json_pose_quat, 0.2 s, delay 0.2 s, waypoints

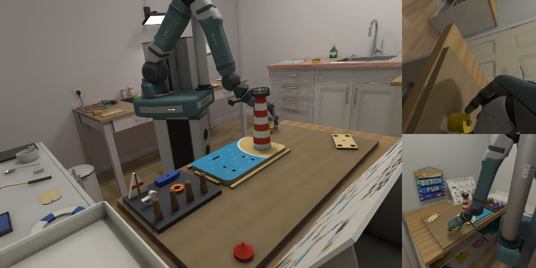R 57 477 902, 41 29 -87, -58 82 0, 23, tips 15 20 125, 15 73 126, 6 43 74. Base. Camera 1003 603 1239, -86 -39 -34, -37 92 -12
{"arm": {"position": [0.057, 0.477, 0.902], "rotation": [0.247, -0.294, 0.920, 0.079], "gripper": 0.023, "thumb": [0.015, 0.020, 0.125], "index": [0.015, 0.073, 0.126], "middle": [0.006, 0.043, 0.074]}, "base": [0.000, 0.000, 0.000]}

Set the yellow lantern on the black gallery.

{"arm": {"position": [0.058, 0.477, 0.903], "rotation": [0.246, -0.298, 0.919, 0.083], "gripper": 0.009, "thumb": [0.015, 0.029, 0.125], "index": [0.015, 0.061, 0.126], "middle": [0.006, 0.043, 0.073]}}
